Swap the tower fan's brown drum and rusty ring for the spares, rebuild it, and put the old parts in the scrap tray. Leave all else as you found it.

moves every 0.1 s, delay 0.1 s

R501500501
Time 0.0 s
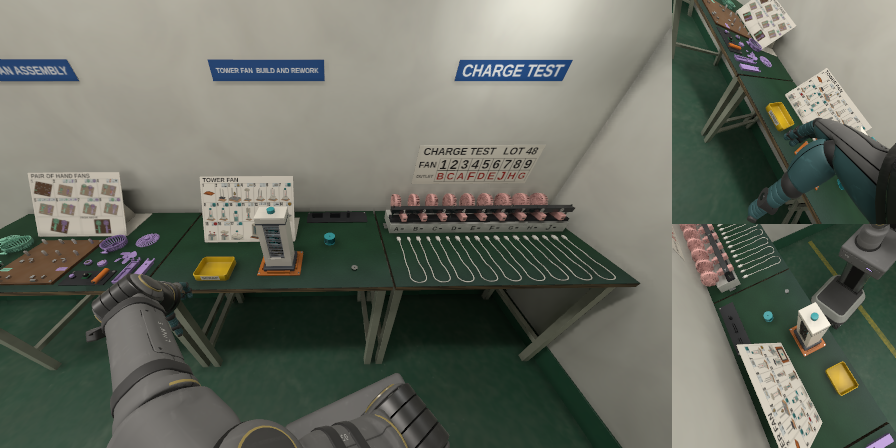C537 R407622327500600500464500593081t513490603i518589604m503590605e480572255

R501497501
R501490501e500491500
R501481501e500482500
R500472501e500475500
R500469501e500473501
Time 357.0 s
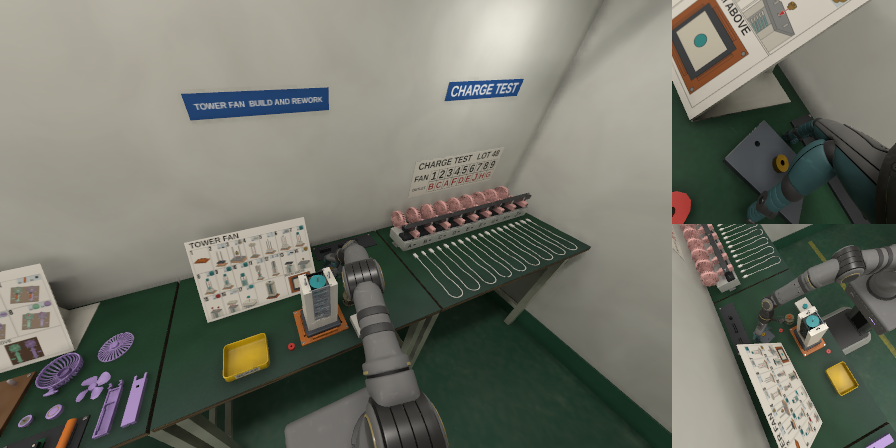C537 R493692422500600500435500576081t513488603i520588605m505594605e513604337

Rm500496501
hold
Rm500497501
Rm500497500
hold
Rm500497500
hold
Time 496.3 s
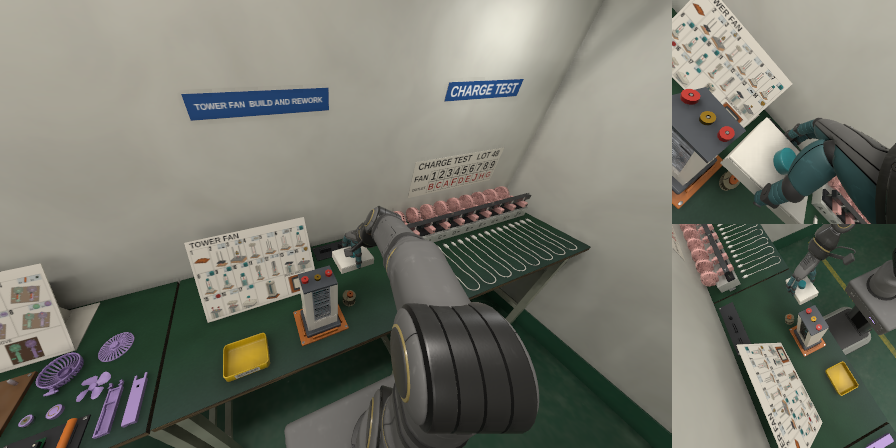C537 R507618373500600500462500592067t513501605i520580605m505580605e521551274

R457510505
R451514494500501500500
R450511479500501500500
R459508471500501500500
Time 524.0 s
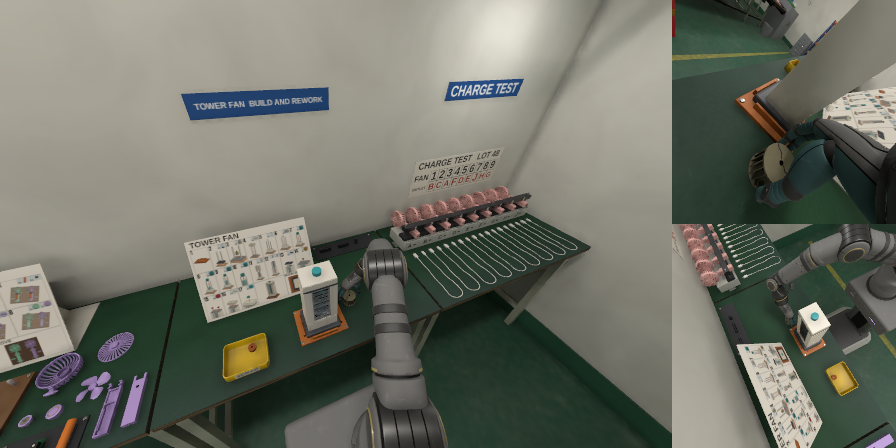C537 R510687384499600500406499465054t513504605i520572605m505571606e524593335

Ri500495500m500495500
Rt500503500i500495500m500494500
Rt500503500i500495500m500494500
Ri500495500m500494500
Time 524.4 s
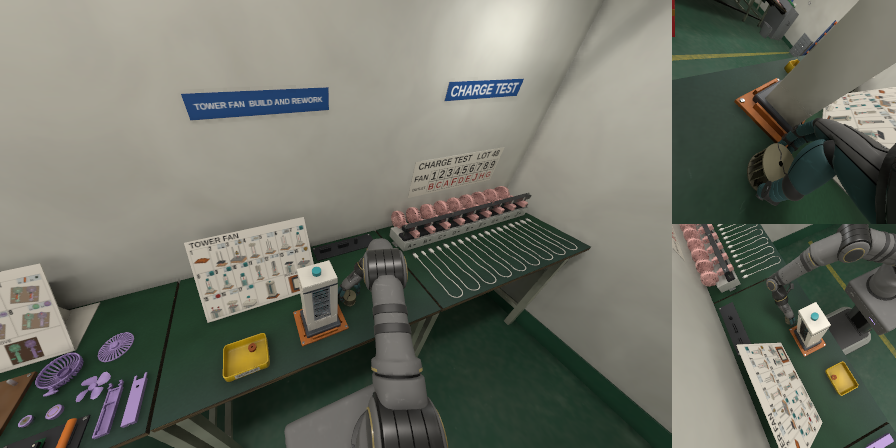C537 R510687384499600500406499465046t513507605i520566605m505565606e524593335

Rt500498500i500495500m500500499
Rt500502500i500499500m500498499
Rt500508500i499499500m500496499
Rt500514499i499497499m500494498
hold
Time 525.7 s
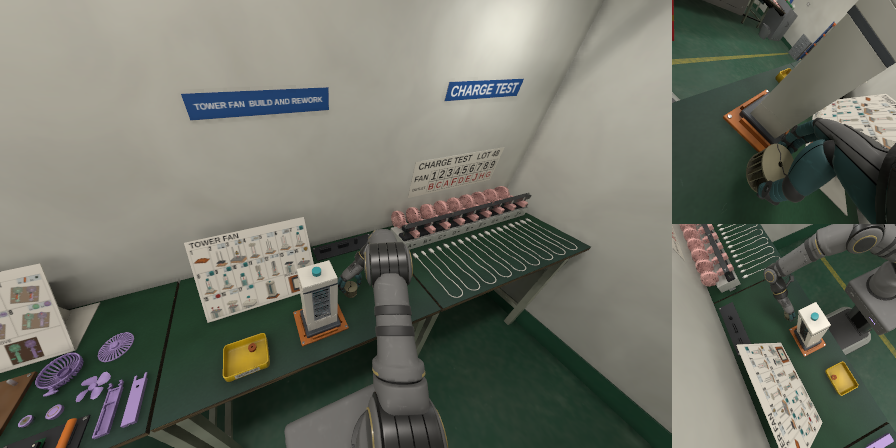C537 R510668384500600500406500465043t513507605i521563605m506563605e523581329

R500432500
R500432500e497479483
R500433500
R496437501
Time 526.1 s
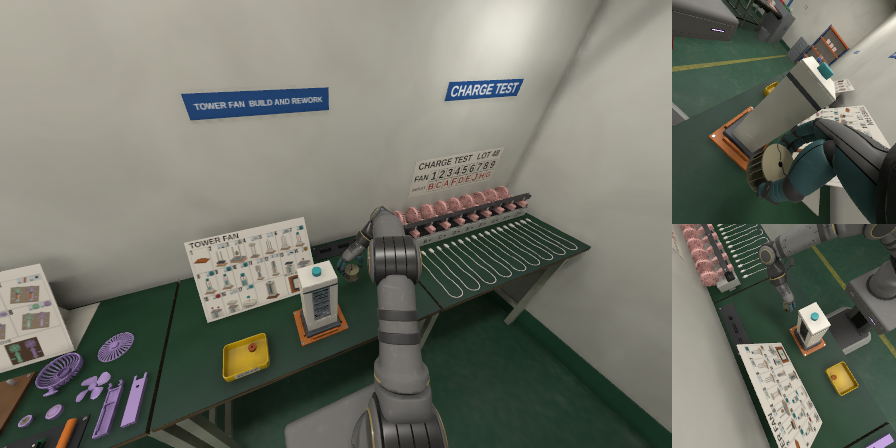C537 R510647384500600500406500465043t513507605i521563605m506563605e523574324

R489443503
R475453506500502500500
R460463510500503500500
R447478511500505500500
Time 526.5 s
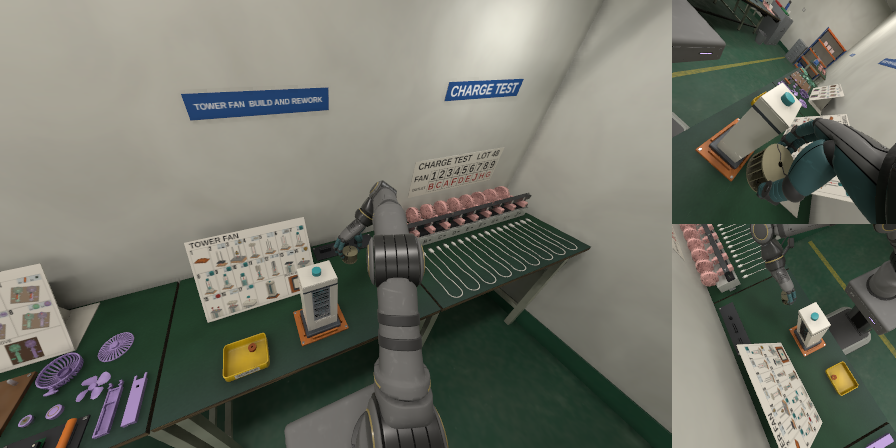C537 R505625386500600500406500467043t513507605i521563605m506563605e521570320

R440493509500505500500
R441513505500506500500
R443528501500505501500
R446536495500505501500
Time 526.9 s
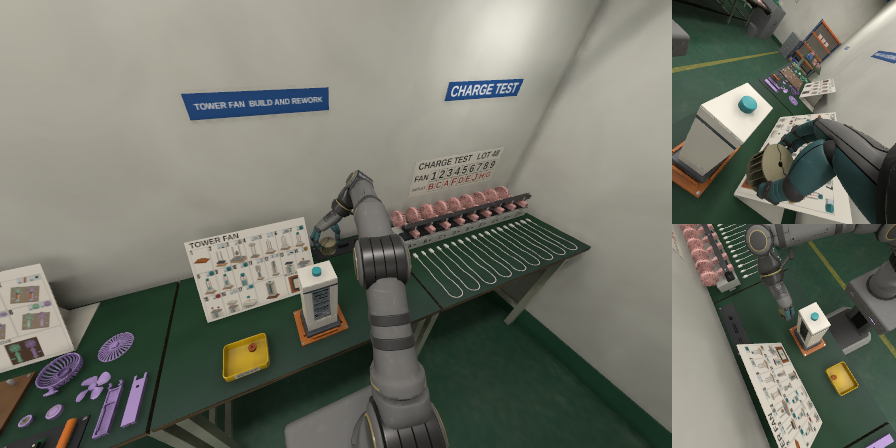C537 R485624388500600500404500472043t513507605i521563605m506563605e515572321

R447537490500506500500
R446533482500506500500
R446528476500506500500e479492485
R447523468501506500500e480488480
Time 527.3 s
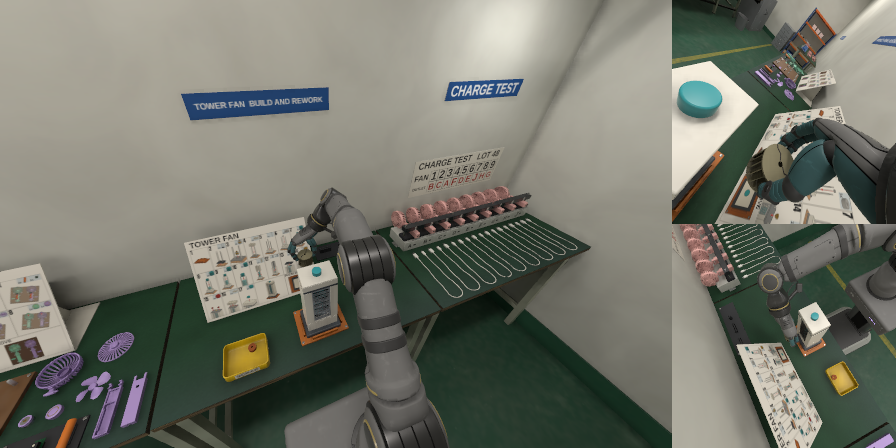C537 R466636384500600499402500479043t513507605i521563605m506563605e508571319

R450520462501506500500e483486477
R455521457500506500500e487486476
R459524454500506501500
R464528452500505501500
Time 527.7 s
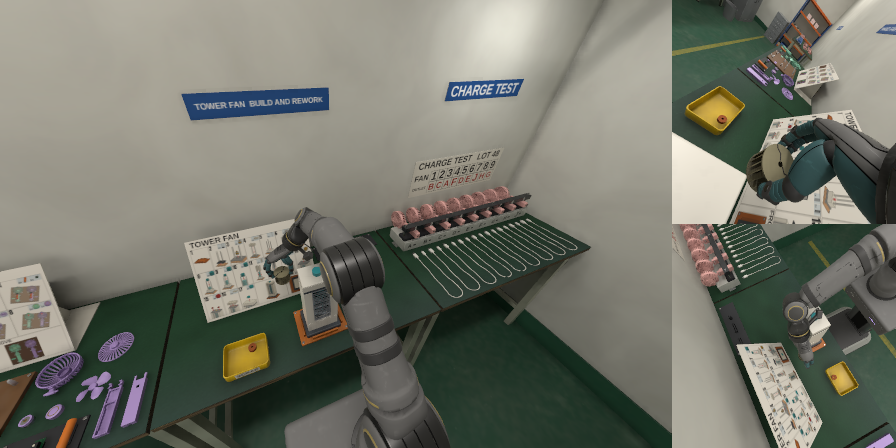C537 R449644371500600500401500486043t513507605i521563605m506563605e502567311

R468531451500505500500
R472533451500505500500
R474535450500504500500
R477535449500504500500
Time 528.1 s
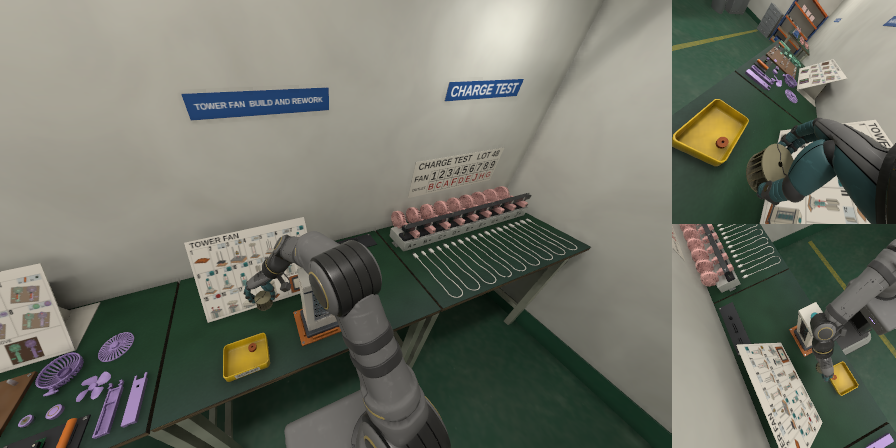C537 R437655354500600500400500493043t513507605i521563605m506563605e500565306

R479536448500504500500
R481536448500504500500
R483536451500503500500
R488535462
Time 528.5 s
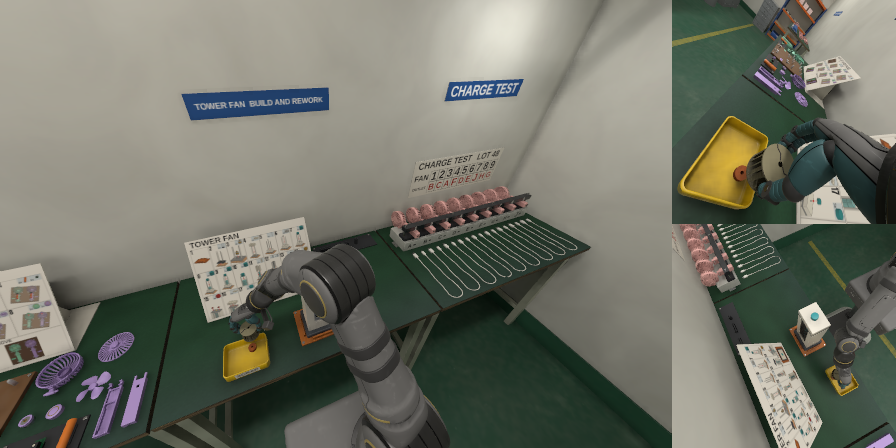C537 R429668336500600500400500497043t513507605i521563605m506563605e497565305

R493534475500502500500e492515515
R497532487
R499529495
R500523499
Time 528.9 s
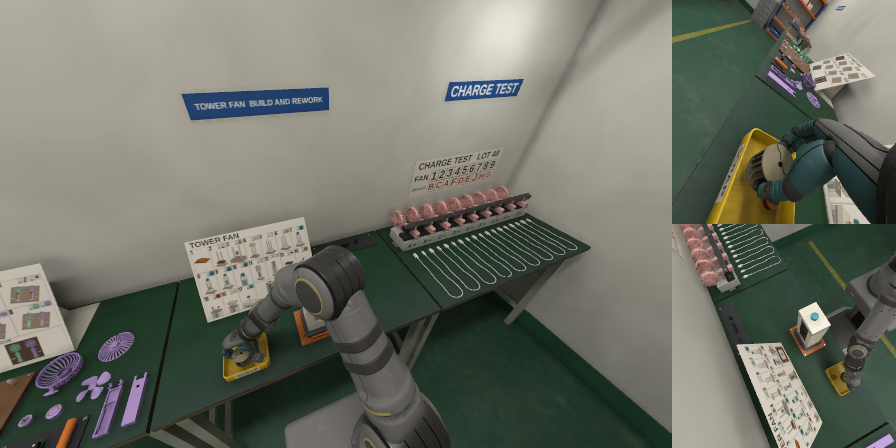C537 R427680327500600500400500499043t513507605i521563605m506563605e494571311

R500516501
R500509501
hold
hold
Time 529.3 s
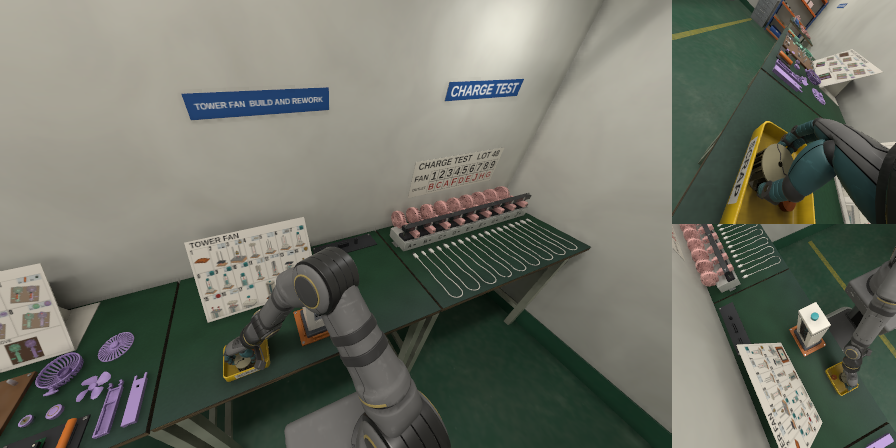C537 R427686327500600500400500499043t513507605i521563605m506563605e493574313

hold
Rt501509500i499496500m500495499
Rt500503500i500499500m500498500
Rt500499500i500501500m500501500
Rt500499500i500501500m500501500
Rt500498500i500502500m500502500
Rt500498500i500503500m500503500
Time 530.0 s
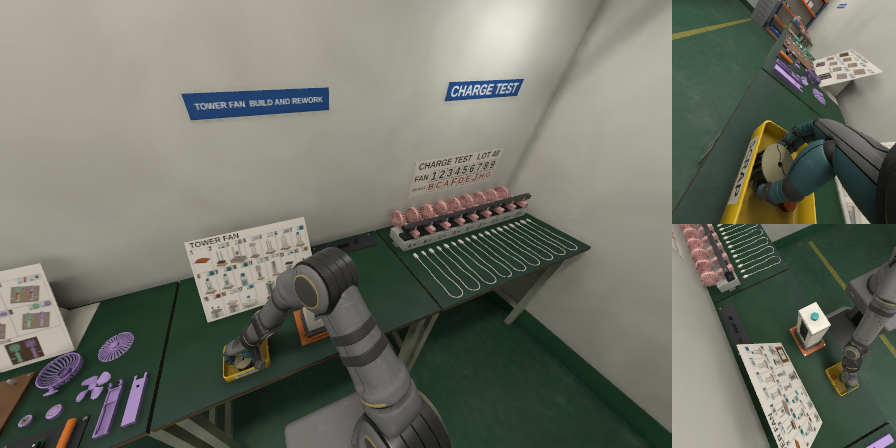C537 R426686327500600500400500499047t513505605i520565605m506565605e493574313

Rt500495500i500507500m500507500
Rt500497500i500508500m500508500
Rt499500500
Rt499503500
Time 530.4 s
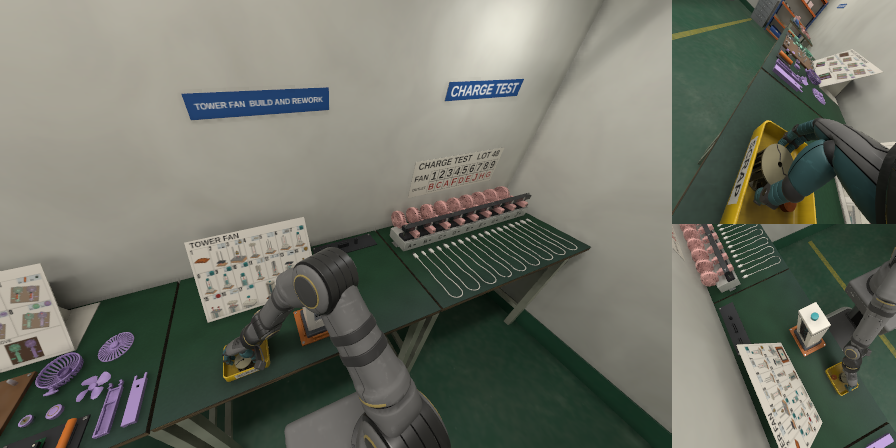C537 R426686327500600500400500499058t513502605i521573605m506572605e493574313

R501498500
R501487500t500502500
R501474500
R501461501
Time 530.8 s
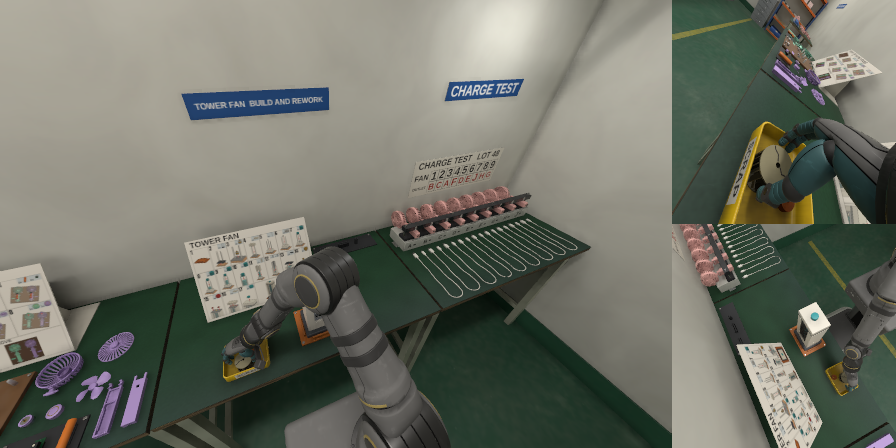C537 R427684327500600500400500499056t513504605i521573605m506573605e494573313

R501453500
R500449500
R501449500
R501455500
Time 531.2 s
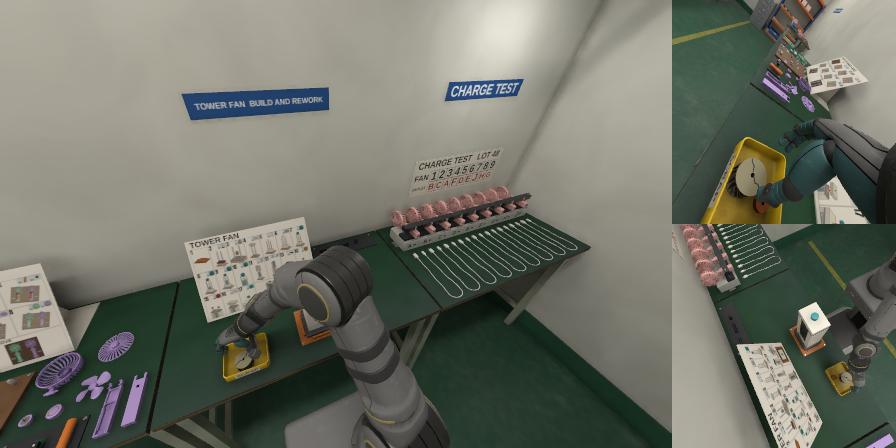C537 R426665327500600500400500499056t513504605i521574605m506573605e498562300

R501464500
R501478501
hold
hold
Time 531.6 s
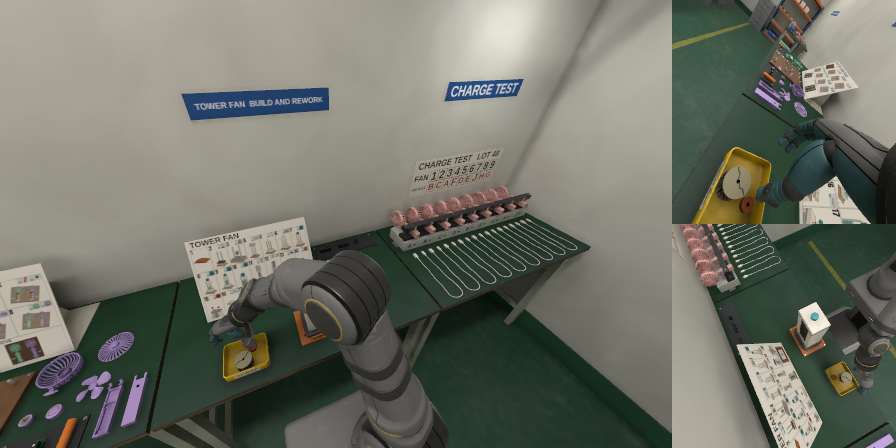C537 R427656327500600500400500499056t513504605i521574605m506573605e501559295

R500499500
hold
hold
hold
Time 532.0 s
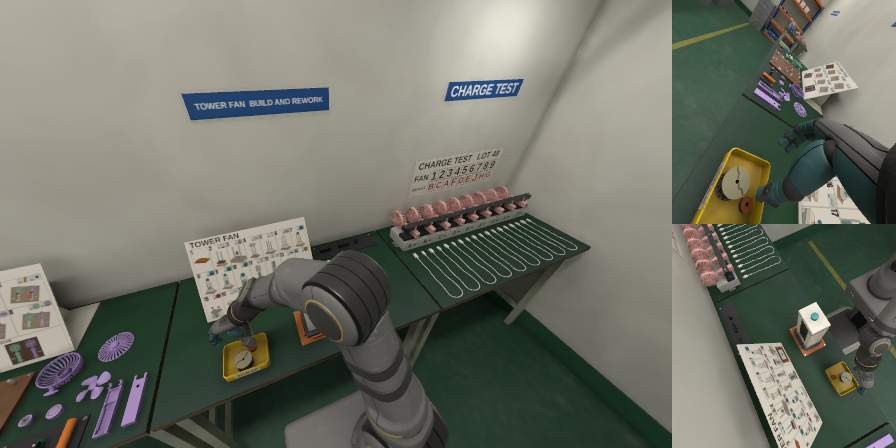C537 R426656327500600500400500499056t513504605i521574605m506573605e501559295

hold
hold
hold
hold
